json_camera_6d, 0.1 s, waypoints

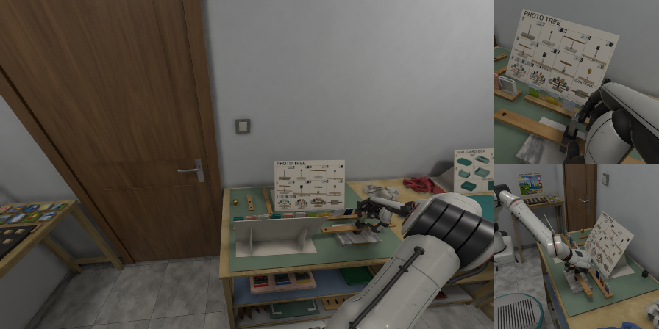R 561 280 802, -37 80 47, -7 -53 84, 23, tips 24 35 154, 24 97 156, 9 62 103, -14 58 88, -31 57 79. Base. Camera 775, 0 -85 -53
{"arm": {"position": [0.561, 0.280, 0.802], "rotation": [-0.926, -0.280, -0.254, -0.070, -0.533, 0.843], "gripper": 0.023, "thumb": [0.024, 0.035, 0.154], "index": [0.024, 0.097, 0.156], "middle": [0.009, 0.062, 0.103], "ring": [-0.014, 0.058, 0.088], "little": [-0.031, 0.057, 0.079]}, "base": [0.000, 0.000, 0.000]}

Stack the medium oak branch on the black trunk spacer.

{"arm": {"position": [0.565, 0.259, 0.789], "rotation": [-0.924, -0.275, -0.264, -0.080, -0.538, 0.839], "gripper": 0.024, "thumb": [0.023, 0.035, 0.154], "index": [0.024, 0.098, 0.156], "middle": [0.009, 0.062, 0.105], "ring": [-0.014, 0.058, 0.093], "little": [-0.030, 0.056, 0.083]}, "base": [0.000, 0.001, 0.000]}
